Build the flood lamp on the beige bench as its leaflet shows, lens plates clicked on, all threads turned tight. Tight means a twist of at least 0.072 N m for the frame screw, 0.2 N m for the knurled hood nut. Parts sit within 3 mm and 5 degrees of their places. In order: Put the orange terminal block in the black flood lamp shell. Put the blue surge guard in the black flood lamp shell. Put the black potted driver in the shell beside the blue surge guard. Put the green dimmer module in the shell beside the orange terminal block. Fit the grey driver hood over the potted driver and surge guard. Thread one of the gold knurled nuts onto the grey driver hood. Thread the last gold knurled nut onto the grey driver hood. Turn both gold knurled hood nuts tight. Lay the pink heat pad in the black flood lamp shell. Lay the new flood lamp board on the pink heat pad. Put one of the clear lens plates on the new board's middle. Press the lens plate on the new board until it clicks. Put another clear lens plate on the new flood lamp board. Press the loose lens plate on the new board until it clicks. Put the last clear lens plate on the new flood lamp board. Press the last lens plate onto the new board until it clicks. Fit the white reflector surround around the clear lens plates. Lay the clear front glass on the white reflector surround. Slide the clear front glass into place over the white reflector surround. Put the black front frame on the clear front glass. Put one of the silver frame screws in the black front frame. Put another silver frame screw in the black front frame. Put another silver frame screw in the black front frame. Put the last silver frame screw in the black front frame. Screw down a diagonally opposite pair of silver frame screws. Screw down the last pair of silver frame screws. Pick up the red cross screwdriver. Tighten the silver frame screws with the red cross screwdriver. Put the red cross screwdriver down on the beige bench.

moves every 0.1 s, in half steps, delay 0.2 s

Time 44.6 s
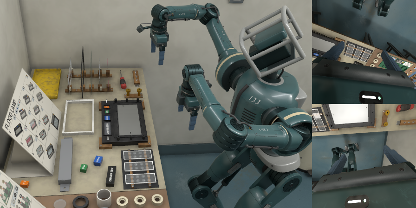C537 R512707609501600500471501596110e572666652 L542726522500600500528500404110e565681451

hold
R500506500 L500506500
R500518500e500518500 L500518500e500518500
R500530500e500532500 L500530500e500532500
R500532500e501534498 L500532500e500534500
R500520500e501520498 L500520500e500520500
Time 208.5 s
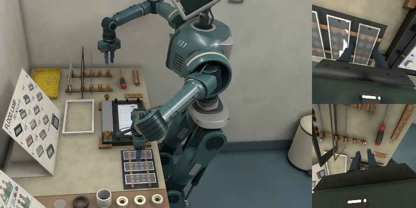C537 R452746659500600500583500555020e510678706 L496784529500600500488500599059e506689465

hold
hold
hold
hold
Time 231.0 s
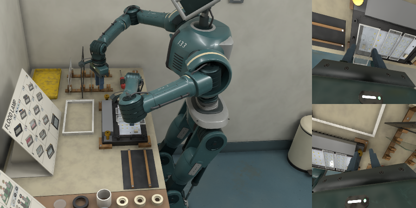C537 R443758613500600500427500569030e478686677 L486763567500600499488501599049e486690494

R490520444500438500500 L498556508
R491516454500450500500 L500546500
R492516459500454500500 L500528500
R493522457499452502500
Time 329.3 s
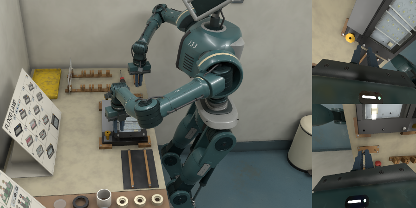C537 R493763630500600501410500457008e514691701 L473767547500600499590501543020e503689482

R503526472498478499500
R501522490500492500500
R499510498
hold
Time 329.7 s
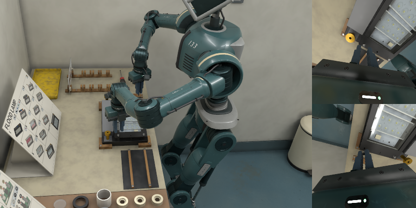C537 R494767622500600500421500438008e507696695 L473767547500600499590501543020e503689482

hold
hold
R501506498
R499512496
hold
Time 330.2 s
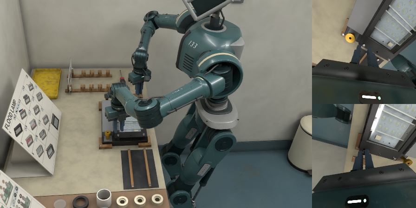C537 R494767622500600500421500438008e507696694 L473767547500600499590501543020e503689482

hold
hold
hold
R499504502
R499508502
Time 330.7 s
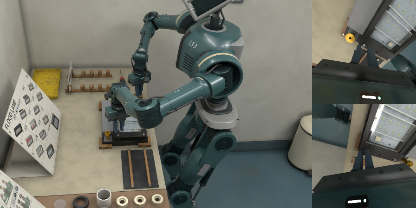C537 R494769622500600500421500438008e507697694 L473767547500600499590501543020e503689481

R500510500
R500510500
R500510500
R500510500
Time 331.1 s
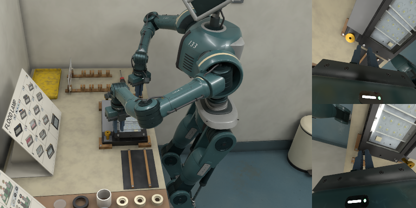C537 R494771622500600500421500438008e507698694 L473767547500600499590501543020e503689481

R500510500
R500510500
R500510500
R500510500
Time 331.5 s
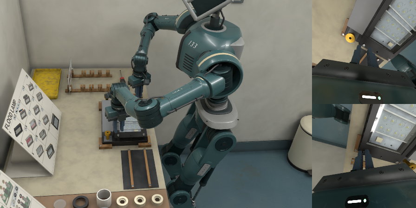C537 R494773622500600500421500438008e507699693 L473767547500600499590501543020e503689481

R500500500
hold
hold
hold
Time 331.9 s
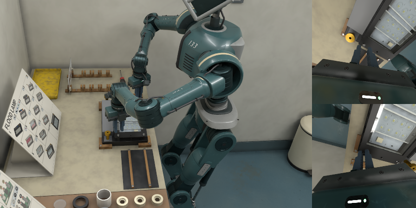C537 R494773622500600500421500438008e507699693 L473767547500600499590501543020e503689482

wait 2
L500510500
L500522500
L500528500
L498526499
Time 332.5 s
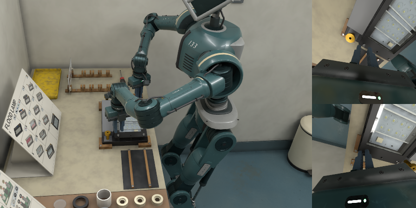C537 R494773622500600500421500438008e507699693 L473768547500600499590501543020e503690482

L500524500
L500518500
L500510500
hold
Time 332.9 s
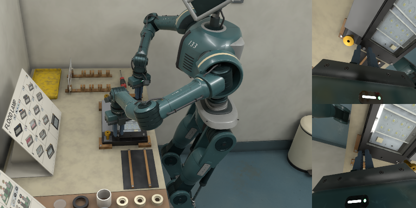C537 R494773622500600500421500438008e507699693 L473773547500600499590501543020e503693483

hold
L500500500500500500481
hold
hold
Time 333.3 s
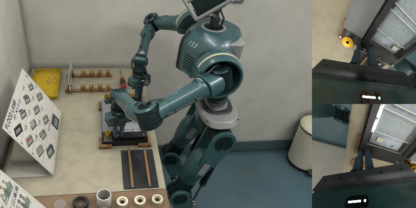C537 R494773622500600500421500438008e507699693 L473774547500600499590501543014e503693483

hold
hold
hold
R501500498500544500500 L500500500501546498500
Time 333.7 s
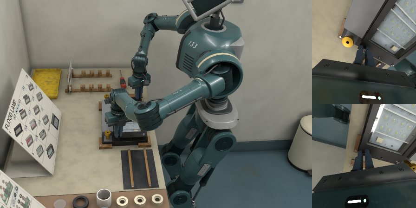C537 R494773622500600500421500438008e507699693 L473774547500600499590501543008e503693483

R500500500500588500500 L500500500501592498500
R500500500498608499500 L500500500500612500500
R500500500498610499500 L500500500500612500500
R500500500498612501500 L500500500500614500500
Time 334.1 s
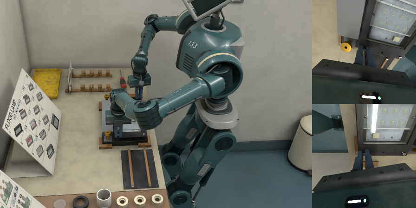C537 R494773622500600501401500483008e509701694 L473774547500600500600500493008e502691483

R500500500499612502500 L502500501500616500500e492480506
R500500500500610500500 L502500501498616499500
R502500501500610500500e506512500 L502500501498614499500
R502500501498612499500 L502500501498614499500
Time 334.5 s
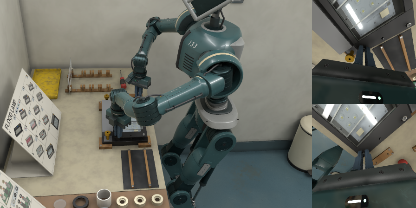C537 R494773622500600500419500559008e511705694 L473774547499600500563500422008e501687484

R502500501498612499500 L502500501499616498500
R502500501500612500500 L502500501499616498500
R502500501500610500500 L502500501500614500500
R502500501499610502500 L502500501500614500500
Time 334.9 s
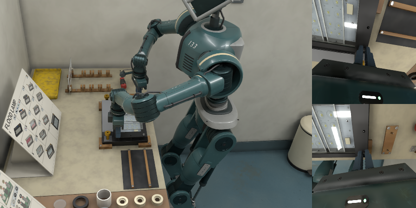C537 R494773622500600500486500599008e514708694 L473774547500600500486500401008e500685485

R502500501499610502500e511514499 L502500501498606499500e494484509
R502500499498610501500 L502500501498570499500
R502500499498610499500
R502500499498610499500
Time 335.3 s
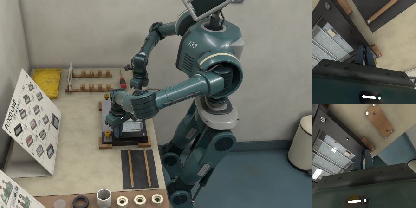C537 R494773622500600500568500573008e516712693 L473774547500600500424500435008e499683486

R502500499500604500500
R502500499500568500500
hold
hold
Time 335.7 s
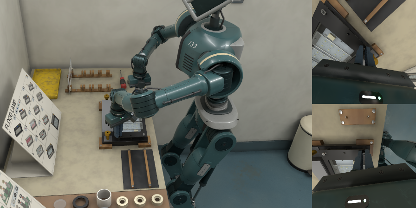C537 R494773622500600501597500524008e519716692 L473774547500600500424500435008e499683486

hold
R502500499500500500510 L502500501500500500510
R502500499500500500508 L502500501500500500508
hold
hold
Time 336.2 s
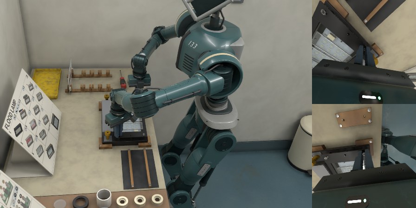C537 R494773622500600501598500522012e519716692 L473774547500600500424500435014e499683486

R498500501500474500500 L498500499500474500500
R498500501500428500500e486478505 L498500499500430500500
R498500499500392500500 L498500499500398500500
R501498498500380500500 L500500500502386501500
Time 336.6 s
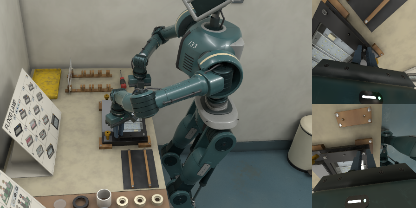C537 R494773622500600501590500543016e518714693 L473774547500600500440500420016e499683486

R500500500501378498500 L500500500502384501500
R500500500501378498500 L500500500500384500500
R500500500501378498500 L500500500500384500500
R500500500500378500500e484478500 L500500500500384500500
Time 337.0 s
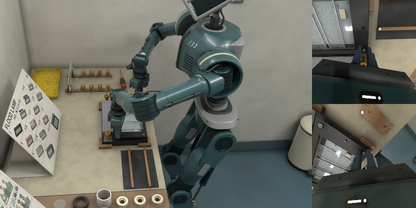C537 R494773622500600500536500593016e515710693 L473774547500600500507500400016e500686485

R500500500502378501500 L501500498502384501500
R500500500502380499500 L499500498502384501500e506510493
R500498500501378498500 L500500500500384500500
R498500499501378498500 L499500502500386500500
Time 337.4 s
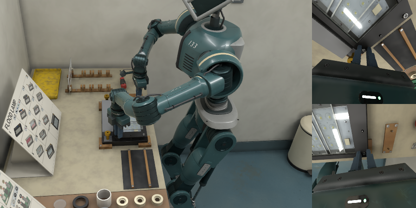C537 R494774622500600501452499588016e512706694 L473774547500600500578500438016e502689484

R500500500500378500500 L500500500500384500500
R501500498500380500500e485480496 L501500498499384502500
R500500500502380501500 L500500500499384502500
R500500500502378501500 L500500500500386500500
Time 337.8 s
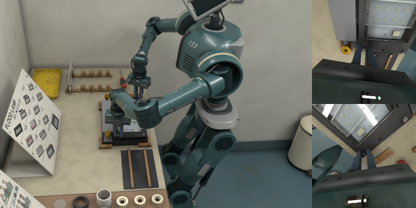C537 R494773622500600500402500519016e510702694 L473774547500600500599500516016e503692483

R500500500501378498500 L500500500500386500500
R500498500501378498500 L500500500502384501500e504512499
R498500499500378500500 L502500501502384501500
R500500500502378501500 L500500500500384500500
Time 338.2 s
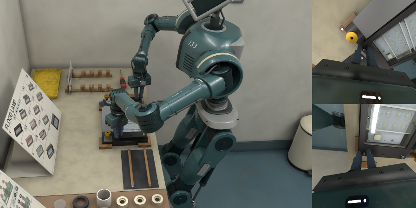C537 R494773622500600500422500438016e507699693 L473774547500600500556500583016e504696482

R500500500502378501500e485478496 L500500500500384500500
R501500498500378500500 L500500500499384502500
R500500500501380498500 L500500500500384500500
R500500500502380499500 L500502500500384500500
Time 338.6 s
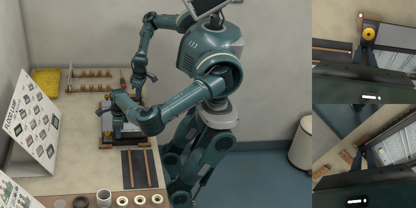C537 R494773622500600500497500400016e504695693 L473774547500600500476500597016e506700482

R500500500502378501500 L500502500500384500500
R501500498500378500500 L500500500500384500500
R500498500500404500500 L500500500500384500500e508518500
R500498500500450500500 L501500498500384500500
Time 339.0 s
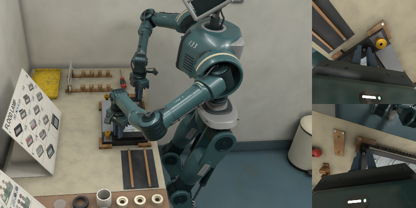C537 R494774622500600501575501433016e502692692 L473774547500600500412500548016e508705482

R500500500 L500500500499410502500
L500500500500454500500
hold
hold
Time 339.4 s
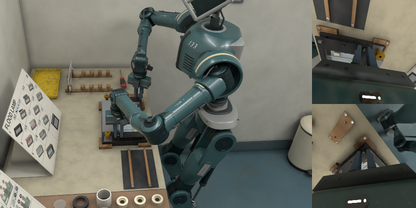C537 R494773622500600500592500461016e502691691 L473774547500600500402500480016e510708482

hold
R500500500500500500484 L500500500500500500484
hold
L500500500
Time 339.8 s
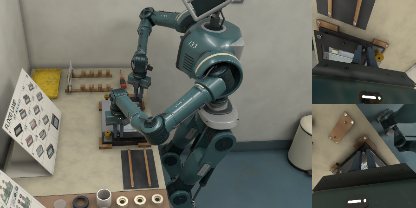C537 R494773622500600500592500461009e502691691 L473774547500600500403500478010e510708482

hold
R502500501500526500500 L500500500500526500500
R502500501500572500500e504506501 L500500500500568500500
R502500501498608499500 L500500500500602500500
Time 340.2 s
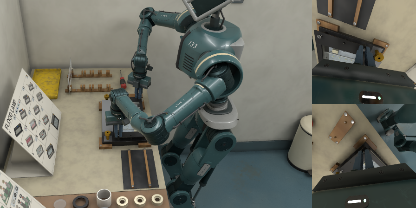C537 R493773622500600500586501450008e502691692 L473774547500600500400500490008e510707482

R502500501498622499500 L500500500500614500500
R502500499498622499500 L500500500500616500500
R502500499498622499500 L502500501500616500500e488474499
R502500499498622499500 L502500501500616500500
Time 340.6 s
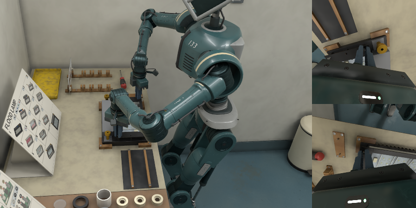C537 R493773622499600500530501405008e504694692 L473774547500600500418500557008e508703482

R502500499498622499500 L502500501500616500500
R503500497498624499500e508514502 L502500501500616500500
R503500497498624499500 L502500501498616499500
R503500497498622499500 L502500501498616499500
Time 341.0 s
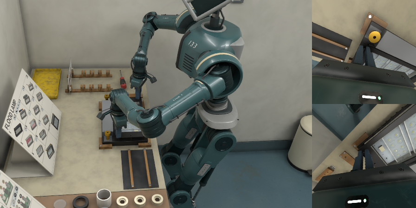C537 R493773622500600501446501416008e506698693 L473774547500600500486500599008e506699482

R503500497498622501500 L502500501500616500500
R503500497498622501500 L502500499500614500500e491478502
R501500496498622501500 L502500499498614499500
R501500496498622501500 L502500499498616499500
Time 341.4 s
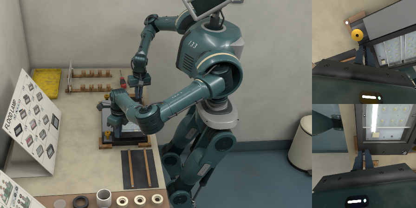C537 R494773622500600501401500487008e509701694 L473774548499600500564500577008e504695482

R501500496498622501500e510514501 L502500499499616498500
R499500496498622501500 L501500498499616498500
R499500496498622501500 L501500498498616499500
R499500498498624501500 L501500498500614500500
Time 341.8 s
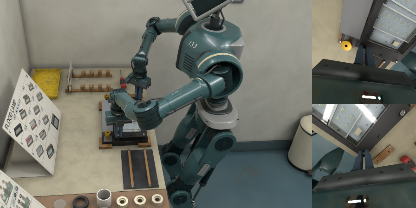C537 R494773622500600501433499575008e511705694 L473774548500600500600500495008e502691483

R499500498498624501500 L501500498500616500500
R499500498498622501500e513516499 L501500498498616499500e492480506
R498500499499622502500 L501500498498616499500
R498500499499622502500 L500500500498616499500
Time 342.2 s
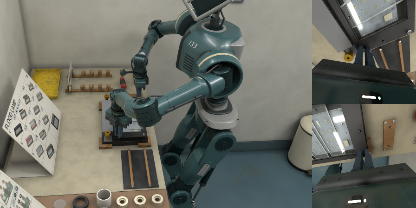C537 R494773622501600500504499600008e514709694 L473774547500600500571500430008e501688484

R498500499499622502500 L498498499498616499500
R498500501499620502500 L498498499500614500500
R499500502499622502500e515516498 L498498499500616500500
R499500502499596502500 L500498500500616500500
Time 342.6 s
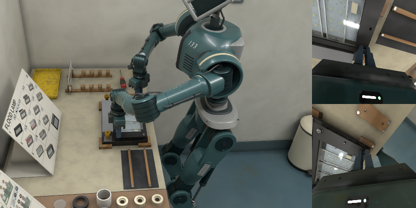C537 R494773622501600500579499561008e517714693 L473774547500600500497500400008e500686485

R499500502499550502500 L500498500500616500500
L499498502499590502500e494486509
L499498502499548502500
hold
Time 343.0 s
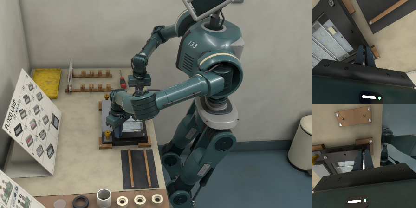C537 R494773621500600500598500522008e519715693 L473774547500600500428500430008e499683486

hold
hold
R501500502502498501510 L499498502500500500510
R501500502502498501508 L499498502500500500508
hold
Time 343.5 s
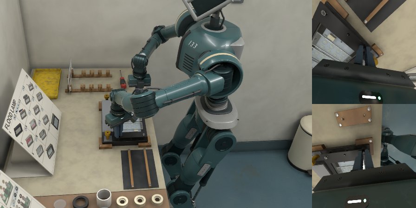C537 R494773621500600500598500522008e519715693 L473774547500600500424500435008e499682486

R500500500
R500500500500474500500 L501502498500474500500
R500500500501428498500 L501502498500430500500
R500500500501392498500 L500500500500398500500
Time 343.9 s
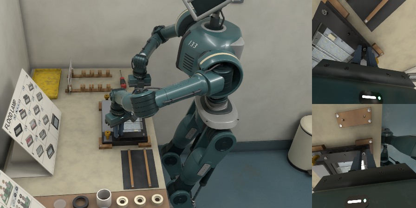C537 R494773622500600501597500524016e519715693 L473774547500600500425500434016e499683486

R500500500501380498500 L500500500500386500500
R500500500500380500500e483476504 L500500500500384500500
R500498500500380500500 L500500500500384500500
R500498500501378498500 L500500500500384500500
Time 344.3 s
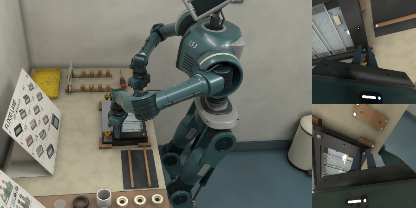C537 R494774622500600500555500583016e516711693 L473774547500600500486500401016e500685485

R500500500502378499500 L500500500499386502500
R498500499502378501500 L500500500499384502500e506510493
R500500500500378500500 L501500498502384501500
R500500500501380498500 L498500499502384501500
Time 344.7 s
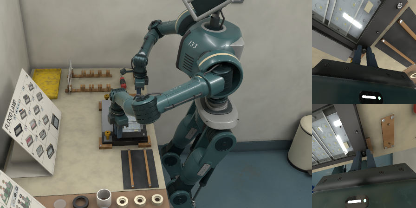C537 R494773622500600501472499596016e513707694 L473774547500600499564500423016e501688484

R501500498501380498500e484480498 L500502500500386500500
R498500499502378499500 L500500500500384500500
R500500500502378501500 L500500500500384500500e505512497
R500500500500378500500 L500500500500384500500
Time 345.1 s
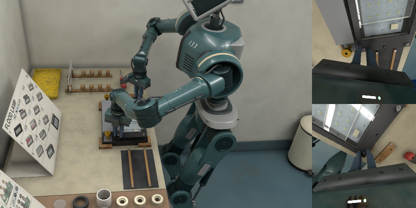C537 R494773622500600500409500540016e510703694 L473774547500600500600500495016e503692483

R500498500500380500500 L500500500499386502500
R500500500501380498500 L500500500499384502500
R500500500502378499500e485480496 L500500500502384501500
R500500500502378501500 L500500500502384501500
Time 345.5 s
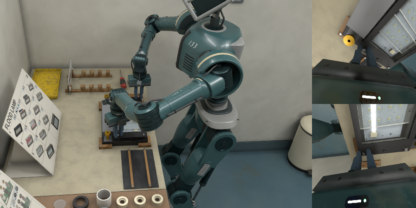C537 R494773622500600500410500457016e508700694 L473774547500600499572500570016e504695483

R500500500500378500500 L501500498500386500500
R501500498500378500500 L502502501500384500500e504512499
R498500499500380500500 L500500500500384500500
R500500500502378499500e483478494 L500500500500384500500
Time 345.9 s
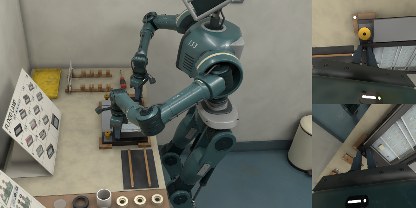C537 R494773622500600500476500403016e505696693 L473774547500600500497500600016e506698482

R500500500502378499500 L500500500500386500500
R501498498500378500500 L500500500499384502500
R500500500500380500500 L500500500500384500500
R500500500500406500500 L500500500500386500500
